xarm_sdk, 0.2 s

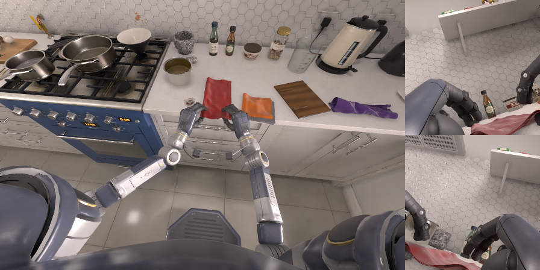R 548 -47 455, 75 53 -40, 46 2 89, 20, tips 15 29 124, 24 64 125, 6 64 125, -10 40 66, -21 39 60. L 548 49 454, 78 -47 -40, -47 -2 -88, 17, tips 15 -30 125, 24 -62 125, 6 -62 125, -10 -40 66, -22 -39 59. Base. Head 6 57. Camera 102 7 970, 54 5 -84, 10 -100 0
right.set_servo_cartesian([547.9, -47.5, 454.7, 114.4, -13.2, 119.2])
right.set_gripper_position(176)
right.move_thumb(15.3, 29.0, 124.2)
right.move_index(23.5, 63.8, 125.3)
right.move_middle(6.4, 63.9, 125.1)
right.move_ring(-9.8, 40.0, 66.5)
right.move_little(-21.2, 39.1, 59.8)
left.set_servo_cartesian([548.2, 49.0, 454.5, -114.6, -13.5, -115.0])
left.set_gripper_position(148)
left.move_thumb(15.5, -30.3, 124.7)
left.move_index(23.5, -62.2, 125.3)
left.move_middle(6.5, -62.0, 125.1)
left.move_ring(-9.7, -40.2, 66.4)
left.move_little(-21.5, -39.2, 59.4)
base.move(0.0, 0.0, 0.0)
head.move(5.6, 57.3)

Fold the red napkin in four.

right.set_servo_cartesian([546.7, -47.3, 451.6, 114.4, -13.2, 119.2])
right.set_gripper_position(106)
right.move_thumb(15.3, 32.5, 124.3)
right.move_index(23.5, 59.2, 125.5)
right.move_middle(6.5, 58.9, 125.1)
right.move_ring(-10.6, 39.8, 66.2)
right.move_little(-21.3, 39.5, 59.5)
left.set_servo_cartesian([546.2, 48.9, 451.8, -114.6, -13.5, -115.0])
left.set_gripper_position(71)
left.move_thumb(15.0, -35.3, 124.7)
left.move_index(23.5, -57.2, 125.3)
left.move_middle(6.5, -57.5, 125.1)
left.move_ring(-9.9, -40.8, 65.8)
left.move_little(-20.9, -38.9, 59.1)
base.move(0.1, -0.1, 0.0)
